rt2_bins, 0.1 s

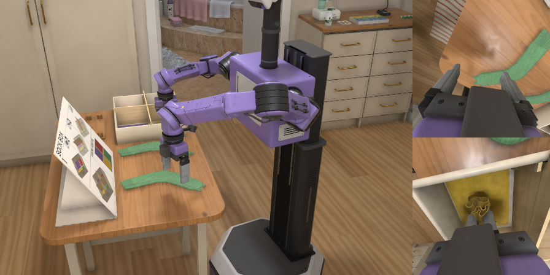R 336 -351 30, 0 0 -100, 98 -20 0, 15. L 476 145 107, 0 0 -100, 25 -97 -1, 94. Base. Camera 864 1317 917, -34 -81 -48, -92 40 -1

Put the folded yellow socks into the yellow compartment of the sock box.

0 129 128 128 128 128 128 169 128 128 128 128 128 128 0 128 128 128
